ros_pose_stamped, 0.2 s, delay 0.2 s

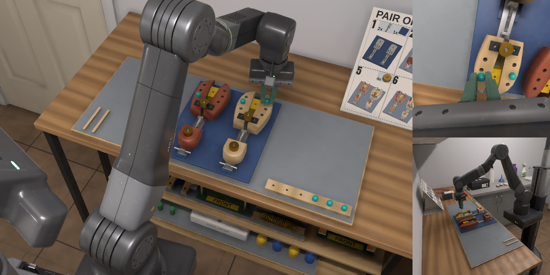R 583 -202 102, 0 0 -100, -18 98 0, 14. Base. Camera -282 -285 993, 60 18 -78, 28 -96 0
pose: {position: {x: 0.5834, y: -0.2023, z: 0.1022}, orientation: {x: -0.089, y: 0.996, z: -0.001, w: 0.000}}
gripper: {position: 0.0135}
base: {forward: 0.0000, left: 0.0000, turn_left: 0.000}

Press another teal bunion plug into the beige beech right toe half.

pose: {position: {x: 0.5828, y: -0.2020, z: 0.0856}, orientation: {x: -0.089, y: 0.996, z: -0.001, w: 0.000}}
gripper: {position: 0.0000}
